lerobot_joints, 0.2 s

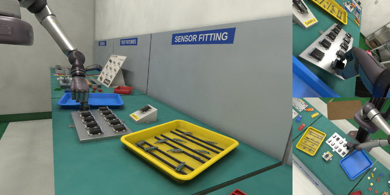R joints -73 87 -41 114 53 28 91, 339 38 843, 0 0 -100, -1 -100 0, 14, tips 16 27 124, 15 67 126, 6 45 63, -10 43 56, -22 42 51. Torso joints 864. Base. Camera 208 -797 1096, 46 86 -23, 89 -46 7
{"j1.pos": -73.1, "j2.pos": 86.7, "j3.pos": -41.1, "j4.pos": 114.1, "j5.pos": 52.5, "j6.pos": 28.2, "j7.pos": 91.0, "grip.pos": 15, "thumb_x.pos": 15.5, "thumb_y.pos": 26.7, "thumb_z.pos": 124.4, "index_x.pos": 15.2, "index_y.pos": 66.6, "index_z.pos": 125.7, "middle_x.pos": 6.5, "middle_y.pos": 45.1, "middle_z.pos": 62.6, "ring_x.pos": -10.0, "ring_y.pos": 43.1, "ring_z.pos": 55.8, "little_x.pos": -21.8, "little_y.pos": 41.6, "little_z.pos": 50.7, "t1.pos": 863.8, "forward.pos": 0.0, "left.pos": 0.0, "turn_left.pos": 0.0}

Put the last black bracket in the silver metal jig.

{"j1.pos": -73.1, "j2.pos": 87.4, "j3.pos": -41.2, "j4.pos": 113.2, "j5.pos": 52.6, "j6.pos": 29.6, "j7.pos": 92.5, "grip.pos": 0, "thumb_x.pos": 16.3, "thumb_y.pos": 37.7, "thumb_z.pos": 121.6, "index_x.pos": 16.8, "index_y.pos": 54.7, "index_z.pos": 122.6, "middle_x.pos": 6.5, "middle_y.pos": 45.1, "middle_z.pos": 62.5, "ring_x.pos": -10.3, "ring_y.pos": 42.5, "ring_z.pos": 56.0, "little_x.pos": -21.3, "little_y.pos": 41.2, "little_z.pos": 51.3, "t1.pos": 863.8, "forward.pos": 0.0, "left.pos": 0.0, "turn_left.pos": 0.0}
